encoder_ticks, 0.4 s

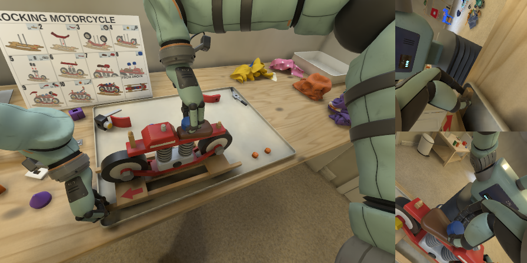R joints 140 57 -114 90 -71 125 5, 467 -157 204, -1 -1 -100, -100 2 1, 24, tips 14 20 104, 21 56 105, 5 57 105. L joints 137 38 -136 102 -165 -68 -145, 416 53 32, -1 -34 -94, 100 -2 0, 1, tips 13 -30 105, 13 -49 105, 5 -38 53. Torso joints 115. Base. Head -25 31. Camera 238 -39 453, 58 -37 -73, -41 -90 13
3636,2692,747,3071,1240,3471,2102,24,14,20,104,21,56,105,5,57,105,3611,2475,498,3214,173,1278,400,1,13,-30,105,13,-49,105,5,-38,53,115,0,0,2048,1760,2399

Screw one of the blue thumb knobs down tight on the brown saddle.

3628,2699,751,3075,1254,3453,2135,9,15,33,101,19,50,104,5,50,103,3612,2475,498,3214,173,1278,400,0,15,-48,99,16,-35,100,5,-38,53,115,0,0,2048,1760,2399
